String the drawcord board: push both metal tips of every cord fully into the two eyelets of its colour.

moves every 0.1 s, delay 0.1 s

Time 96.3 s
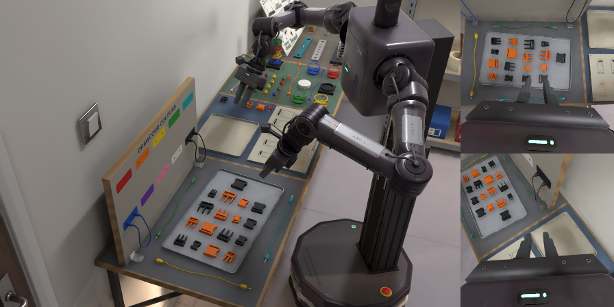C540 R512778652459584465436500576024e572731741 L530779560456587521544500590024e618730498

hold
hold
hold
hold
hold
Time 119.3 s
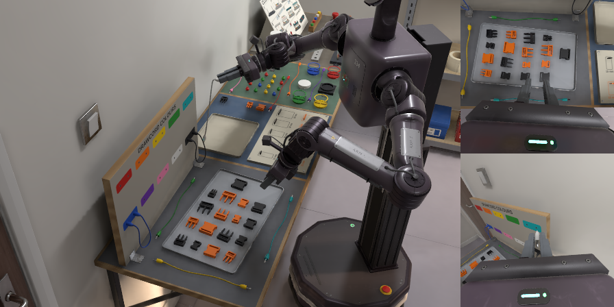C540 R495743639407528477476500597010e570762729 L530790559456587522544500590024e618741498

hold
R501496501e497495499 L501497501e498499501
R501491500e497489499 L501491501e498494501
R501484500e499485499 L501484500e498486501
R502478501e501489493 L501478500e498482501
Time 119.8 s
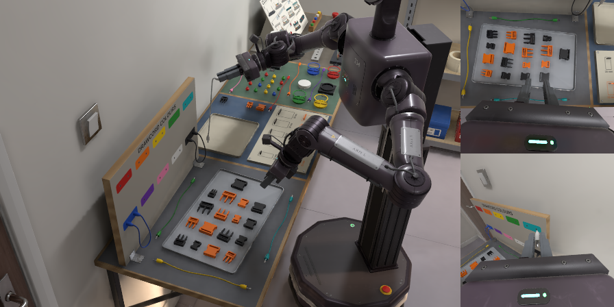C540 R495740639407528477476500597010e570759728 L530787559456587522544500590024e617737498

R502473501e501494486 L501474501e497480501
R502475501e500490489 L501475501e497481501
R501478501e499481497 L501479501e498481501
R501480501e498477502 L501481501e499481501
R501480501e499479501 L501480501e499482501
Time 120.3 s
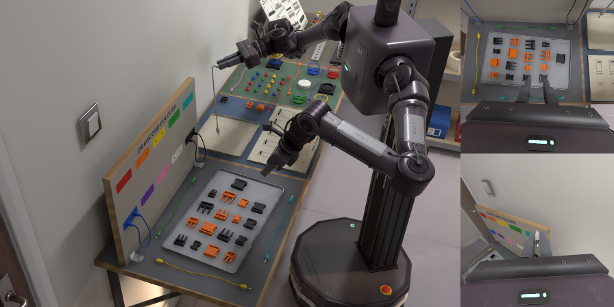C540 R495727639407528477477500597010e570752724 L530775559456587522544500590024e617726498

R501480501e499479501 L502481500e499482501
R502481501e499478502 L502482501e499483501
R502480501e499478502 L501481501e498483501
R501479501e499479500 L501480501e498482501
R501480501e499477502 L501481500e499482501
